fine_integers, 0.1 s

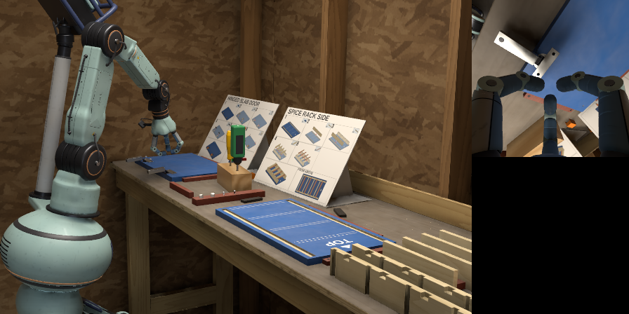R 347 228 94, 24 16 -96, 96 13 27, 19, tips 0 -17 133, 15 9 132, -15 9 132. Base. Camera -548 -1992 548, 46 87 -19, 88 -47 0
34702,22763,9359,19715,22959,4297,1891,0,-1732,13251,1498,882,13240,-1538,867,13217,0,0,0

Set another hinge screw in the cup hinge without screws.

34872,17592,9474,18696,22971,4472,1885,0,-1747,13256,1505,846,13212,-1551,866,13211,5,-3,0
